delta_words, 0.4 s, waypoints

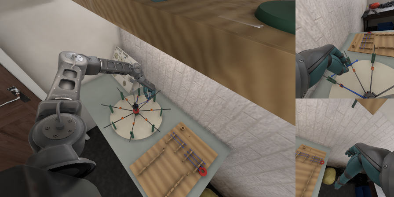R 205 340 -41, 0 100 0, 92 0 40, 96, tips 15 -12 123, 21 106 124, 4 106 125, -13 107 122. L 8 660 541, -4 97 -26, -99 0 15, 1, tips 15 -38 124, 24 -54 126, 6 -54 125, -10 -41 60. Base. Camera 1640, 0 78 63, 100 0 0

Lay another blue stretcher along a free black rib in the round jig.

R right 0 L left 53 down 1 away 36 tipnear 3 ccw 27 tipright 1 close 1t500496499i500502500m500502499r500500500
